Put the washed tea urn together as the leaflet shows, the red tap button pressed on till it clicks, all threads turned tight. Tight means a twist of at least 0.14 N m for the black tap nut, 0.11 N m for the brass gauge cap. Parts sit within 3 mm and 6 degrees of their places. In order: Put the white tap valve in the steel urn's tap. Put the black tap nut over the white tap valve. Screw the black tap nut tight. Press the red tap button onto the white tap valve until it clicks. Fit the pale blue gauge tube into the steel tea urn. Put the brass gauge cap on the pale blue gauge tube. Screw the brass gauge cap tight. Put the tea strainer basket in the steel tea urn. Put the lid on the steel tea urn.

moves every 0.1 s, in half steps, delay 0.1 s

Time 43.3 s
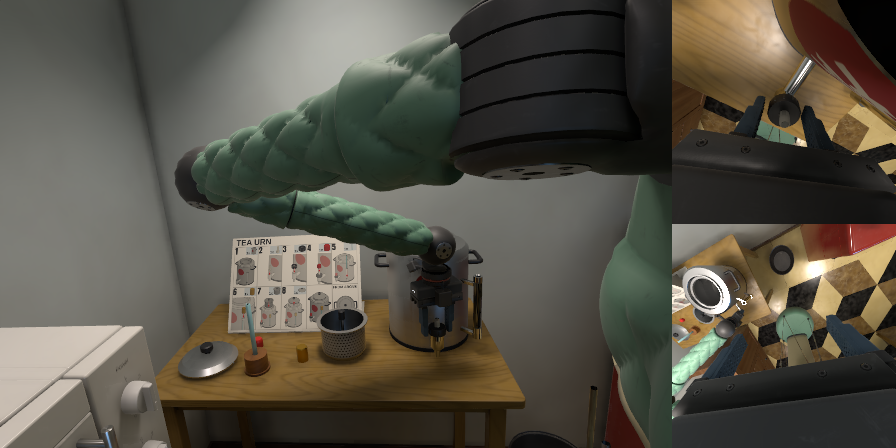C514 R639475458500600500596500473110e740436383 L552623450500600500595500531051e442516417

L502496498500414500500
L502498498500436500500
L502498498502464500500
hold
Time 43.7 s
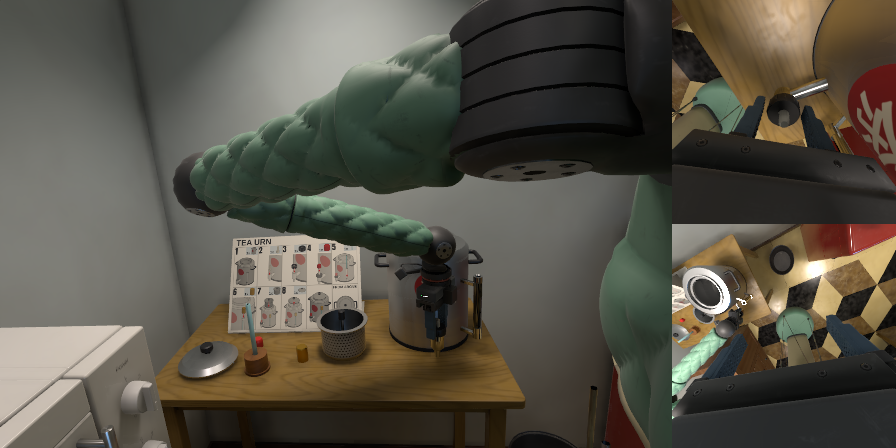C514 R639475458500600500596500473110e740436383 L552623450500600500562500578051e441518415

hold
hold
L500496498500500502460
L500496498500500502460
L502498498500500500460
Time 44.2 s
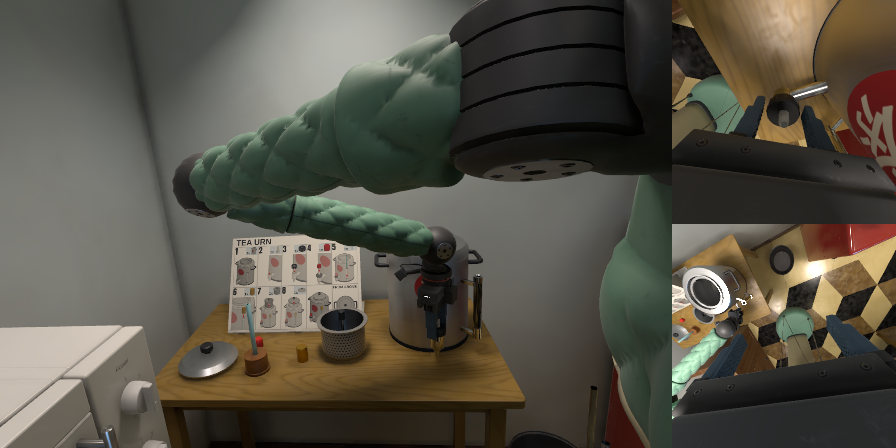C514 R639475458500600500596500473110e740436383 L552623450500600500561500579051e441519415

L501498496500500500460
L502498498500500500490
L502498498500500500490
L502498498500516500490
L502498498500542500500e508494511
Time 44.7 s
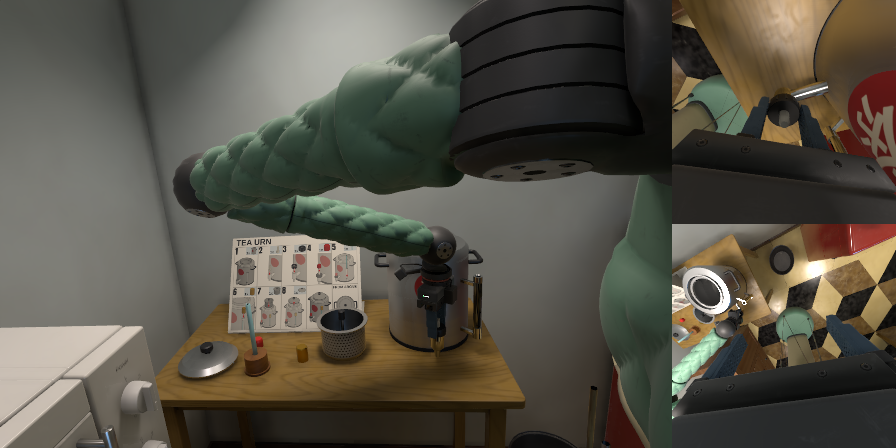C514 R639475458500600500596500473110e740436383 L552623450500600500561500579041e441519415

L502498498500570500500
L502498498500594500500e510488515
L502498498500606500500
L502498498500608500500
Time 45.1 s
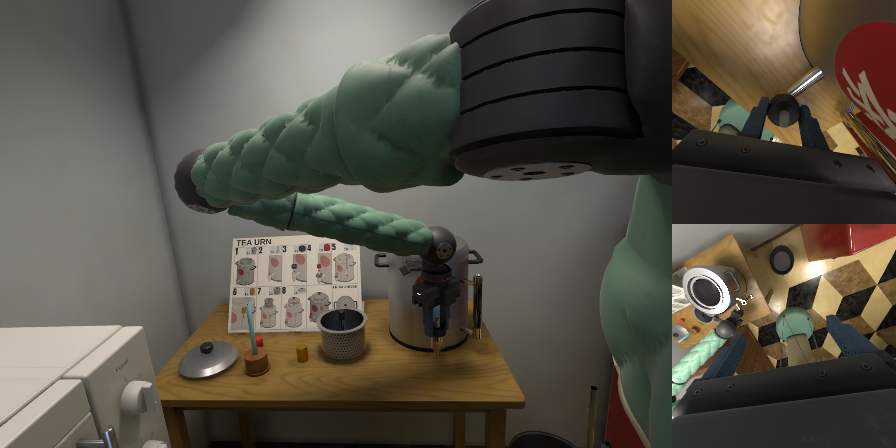C514 R639475458500600500596500473110e740437383 L552623450500600500590500543041e442517416

L502498498500606500500e513486516
L502498498500608500500
L500498498500610500500
L500498498500610500500e515488516
